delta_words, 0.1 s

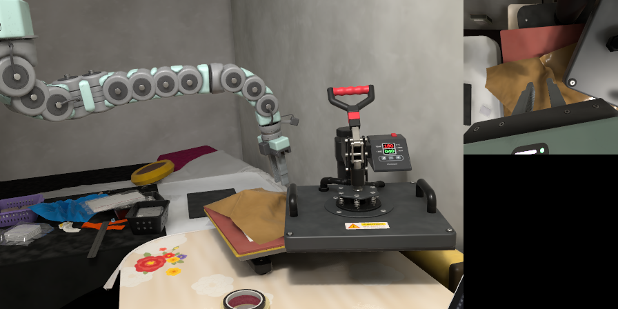R 121 444 1439, 15 98 10, 45 2 -89, 28. Base. Camera 1382, -2 24 97, 100 8 0

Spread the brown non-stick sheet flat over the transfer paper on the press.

R left 2 near 2 tipnear 1 cw 1 tipleft 1 B500500500
